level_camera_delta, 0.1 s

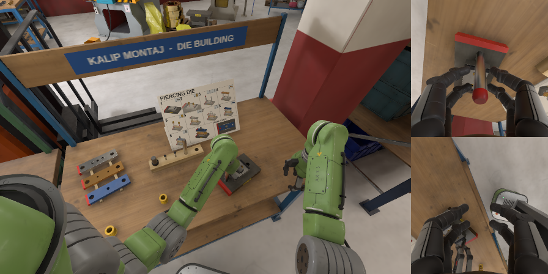R 331 632 322, 0 100 0, 2 0 -100, 37, tips 18 -26 146, 18 27 146, -18 27 147, -18 -27 147. L 107 721 414, 19 96 23, -76 0 65, 35, tips 18 26 147, 18 -25 146, -18 -23 146, -18 22 146. Base. Camera 820, 0 76 64, 100 0 0

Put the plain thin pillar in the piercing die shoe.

R500500500500500500499t500500500i500500500m500500500r500500500 L500500500500500500497t500498500i500500500m500499500r500501500 B500500500
